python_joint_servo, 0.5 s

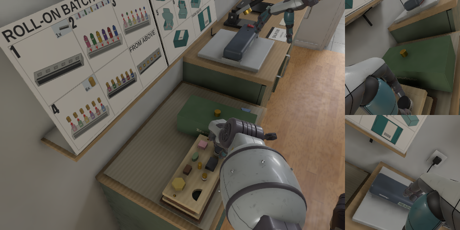R joints 93 74 -95 121 45 -56 63, 632 -346 283, 4 0 -100, 100 -2 4, 119, tips 21 -14 152, 30 130 154, 6 130 155. L joints 51 61 -68 117 38 -41 29, 562 195 97, 4 -3 -100, -81 58 -5, 15, tips 21 -32 153, 23 -79 155, 9 -56 78. Torso joints 535. Camera 357 695 783, 45 -55 -70, -79 -62 -2
right.servo_j([1.631, 1.297, -1.649, 2.114, 0.782, -0.977, 1.097])
right.gripper.move(0.119)
right.move_thumb(0.021, -0.014, 0.152)
right.move_index(0.030, 0.130, 0.154)
right.move_middle(0.006, 0.130, 0.155)
left.servo_j([0.884, 1.067, -1.186, 2.036, 0.660, -0.714, 0.501])
left.gripper.move(0.015)
left.move_thumb(0.021, -0.032, 0.153)
left.move_index(0.023, -0.079, 0.155)
left.move_middle(0.009, -0.056, 0.078)
torso.move(0.535)

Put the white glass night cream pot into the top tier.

left.servo_j([0.882, 1.065, -1.186, 2.034, 0.658, -0.714, 0.501])
left.gripper.move(0.016)
left.move_index(0.023, -0.080, 0.155)
